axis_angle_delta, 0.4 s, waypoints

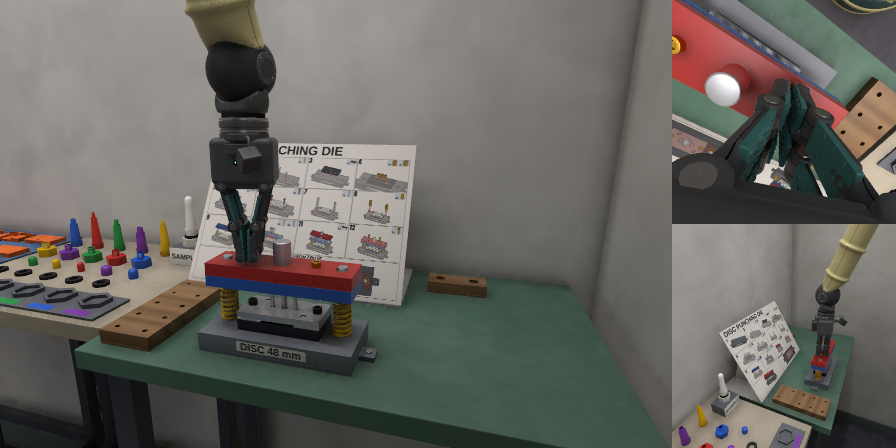R 562 -262 943, -1 1 -100, -7 100 1, 3. Base. Camera 21 -428 1114, 97 8 -24, 8 -100 0

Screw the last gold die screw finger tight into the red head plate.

position: -0.1 0.1 -0.3; rotation: 0.01 0.09 -1.00 5.9; gripper: 1.9
base: 0.0 0.0 0.0
